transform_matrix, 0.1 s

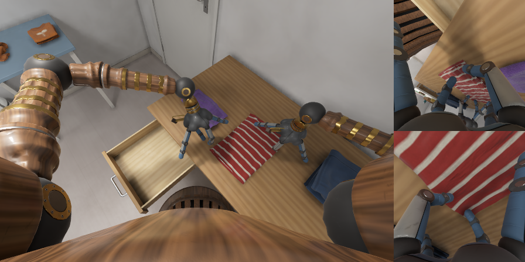R 437 -426 788, 0 0 -100, 72 -69 0, 45, tips 0 -33 178, 146 0 158, 0 33 178, -143 0 160. L 425 -46 852, -38 -32 -86, 66 56 -50, 28, tips 0 24 179, 146 0 157, 0 -24 179, -140 0 163. Base. Head 0 63. Camera 98 -2 1592, 45 0 -89, 0 -100 0
right matrix: 0.690 0.724 0.003 0.437 0.724 -0.690 0.000 -0.426 0.002 0.002 -1.000 0.788; gripper: 0.045; thumb: 0.000 -0.033 0.178; index: 0.146 0.000 0.158; middle: 0.000 0.033 0.178; ring: -0.143 0.000 0.160
left matrix: -0.650 0.656 -0.383 0.425 0.760 0.563 -0.325 -0.046 0.003 -0.502 -0.865 0.852; gripper: 0.028; thumb: 0.000 0.024 0.179; index: 0.146 0.000 0.157; middle: 0.000 -0.024 0.179; ring: -0.140 0.000 0.163
base: 0.000 0.000 0.000
head: 0.002 1.100

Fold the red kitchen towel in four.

right matrix: 0.690 0.724 -0.001 0.433 0.724 -0.690 0.001 -0.430 0.000 -0.001 -1.000 0.787; gripper: 0.027; thumb: 0.000 -0.025 0.175; index: 0.137 0.000 0.165; middle: 0.000 0.022 0.174; ring: -0.137 0.000 0.166
left index: 0.146 0.000 0.158; ring: -0.146 0.000 0.157
head: 0.004 1.099
